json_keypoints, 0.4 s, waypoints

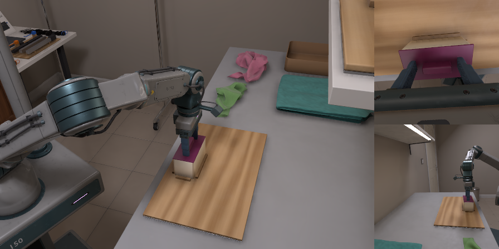R 337 447 97, 0 0 -100, 38 -92 0, 74. Camera 877 -156 761, -55 60 -59, 76 65 -4
{"arm": {"points": [336.8, 446.1, 216.9, 318.9, 490.1, 97.1, 354.7, 403.2, 96.7]}}

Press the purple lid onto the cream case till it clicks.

{"arm": {"points": [336.9, 445.8, 233.0, 318.8, 489.9, 113.3, 354.6, 403.0, 112.7]}}
